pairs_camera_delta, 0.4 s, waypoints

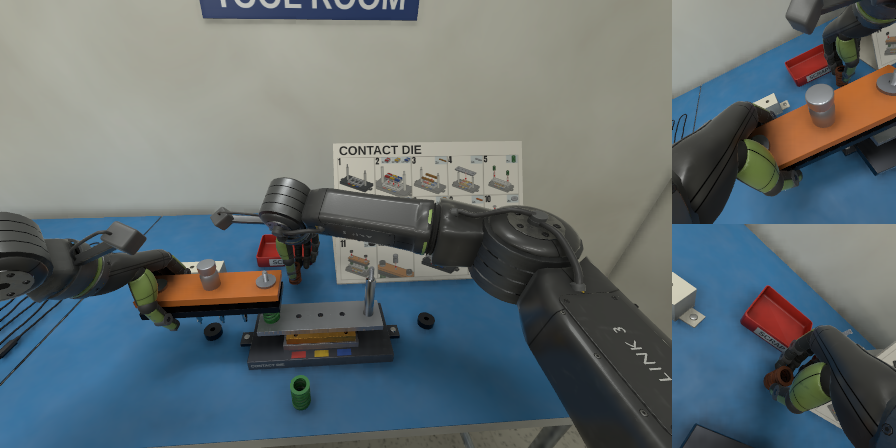R -89 92 588, 1 87 50, -6 -50 86, 18, tips 15 29 124, 21 62 126, 4 63 125, -13 56 122, -27 58 109. L -244 130 443, 29 81 51, 6 52 -85, 35, tips 15 -17 124, 21 -72 125, 3 -61 125, -12 -64 121, -28 -64 109. Base. Camera 425, 0 -86 -51

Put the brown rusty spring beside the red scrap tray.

R: position x=-2 y=+10 z=+7 rotation rx=+0.4 ry=-0.2 rz=+0.3 grip=+5 thumb thumb_x=+0 thumb_y=-4 thumb_z=+0 index index_x=+0 index_y=+4 index_z=+0 middle middle_x=+0 middle_y=+3 middle_z=+0 ring ring_x=+0 ring_y=+4 ring_z=+0 little little_x=+0 little_y=+4 little_z=+0 | L: position x=+0 y=-3 z=-2 rotation rx=+0.8 ry=-0.2 rz=-0.2 grip=-16 thumb thumb_x=+1 thumb_y=-20 thumb_z=-4 index index_x=+0 index_y=+9 index_z=-2 middle middle_x=+1 middle_y=+5 middle_z=-1 ring ring_x=+0 ring_y=+4 ring_z=-1 little little_x=+0 little_y=+0 little_z=+0 | base forward=+1 left=+0 turn_left=+0.0
